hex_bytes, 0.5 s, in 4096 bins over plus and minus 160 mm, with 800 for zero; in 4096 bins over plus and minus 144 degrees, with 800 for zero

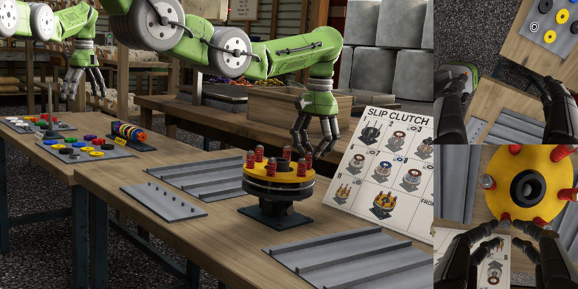R 252 261 1148, 0 100 0, -73 0 68, 23, tips 19 -19 147, 18 20 146, -18 19 146, -18 -19 146. L -427 214 1585, 0 100 1, 46 -1 89, 126, tips 19 74 147, 18 -74 147, -18 -74 146, -18 74 147. Base. Camera 1250, 1 22 98, 100 -6 0

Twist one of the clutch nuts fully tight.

7FA8107FE8008017E3ED680187E8018007A58098007A680D80085A80D800800800800800800000800800800800800800800800800800800800800800800
